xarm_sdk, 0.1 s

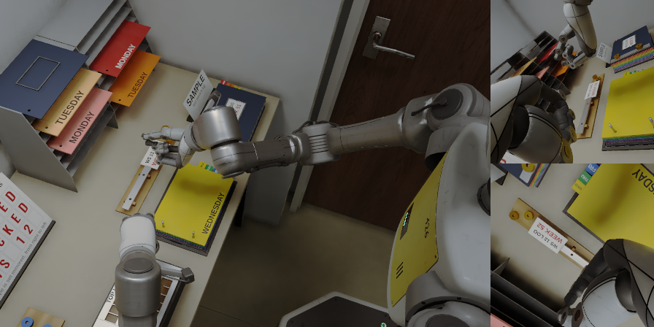R 711 -131 201, 98 0 -22, -22 0 -98, 0, tips 17 39 134, 17 62 136, 7 47 80, -11 43 71. L 618 90 161, 13 -23 -96, -49 83 -27, 0, tips 25 -68 95, 24 -59 110, 6 -43 69, -11 -41 63. Base. Camera 346 483 1128, 12 -56 -82, -95 -31 8
right.set_servo_cartesian([710.7, -131.3, 201.0, -102.7, -0.1, -89.9])
right.set_gripper_position(0)
right.move_thumb(16.6, 39.2, 134.5)
right.move_index(17.4, 62.2, 135.6)
right.move_middle(7.0, 46.8, 80.4)
right.move_ring(-10.6, 43.0, 71.2)
left.set_servo_cartesian([618.3, 89.9, 160.6, -164.5, -0.2, -149.7])
left.set_gripper_position(0)
left.move_thumb(25.1, -68.2, 94.5)
left.move_index(24.0, -58.8, 110.0)
left.move_middle(5.9, -43.3, 69.3)
left.move_ring(-10.9, -41.1, 63.0)
base.move(0.0, 0.0, 0.0)

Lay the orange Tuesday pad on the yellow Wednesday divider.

right.set_servo_cartesian([765.4, -139.0, 220.0, -102.1, -0.2, -89.9])
right.move_thumb(16.5, 39.5, 133.8)
right.move_middle(7.0, 46.9, 80.6)
right.move_ring(-10.6, 43.0, 71.3)
left.set_servo_cartesian([618.2, 90.0, 160.5, -164.5, -0.2, -149.7])
left.move_thumb(24.1, -65.2, 104.5)
left.move_index(23.0, -50.1, 75.4)
left.move_middle(5.9, -43.1, 69.3)
base.move(-0.1, -0.1, 0.0)
